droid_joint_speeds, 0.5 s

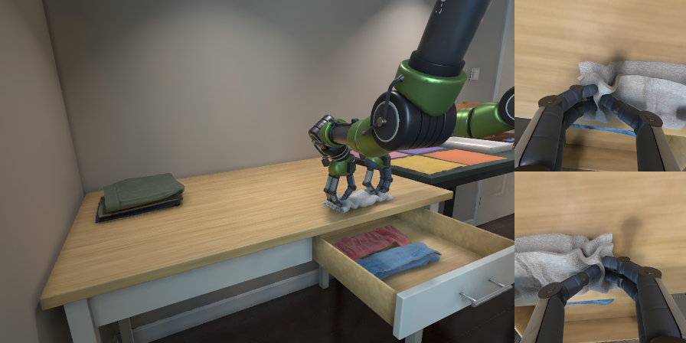R joints -7 19 67 38 -83 92, 570 -94 843, 0 -3 -100, 3 -100 3, 3, tips 0 -8 141, 12 11 144, -12 12 145. L joints -11 18 69 38 -79 98, 564 62 843, 0 3 -100, 4 -100 -3, 3, tips 0 8 141, 12 -12 144, -12 -11 144. Torso joints 733. Base. Camera -130 625 1184, 89 -37 -26, -39 -92 -5

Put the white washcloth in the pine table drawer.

[0.00, -0.04, 0.15, -0.01, -0.09, 0.07, 1.00, 0.000, 0.000, 0.000, 0.000, -0.004, -0.001, 0.000, -0.003, 0.000, 0.00, -0.03, 0.15, -0.01, -0.09, 0.07, 1.00, 0.000, -0.003, -0.001, 0.000, 0.002, -0.001, 0.000, 0.003, -0.001, 0.000, 0.000, 0.000, 0.000]
